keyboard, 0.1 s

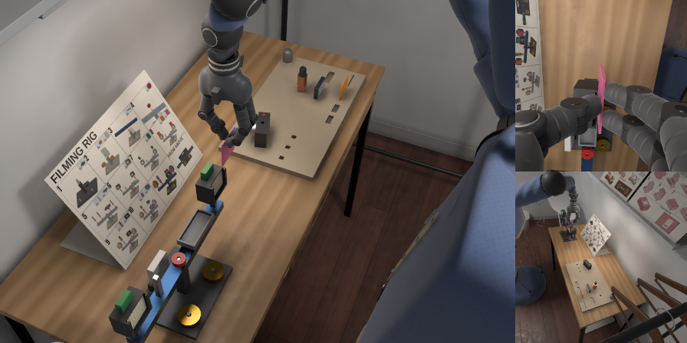R -62 832 883, 0 100 1, 92 0 -38, 0, tips 0 -10 176, 15 11 177, -15 11 178. Base. Camera 1156, 0 73 68, 100 0 0

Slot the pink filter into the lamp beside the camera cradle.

> a7 f3 s12
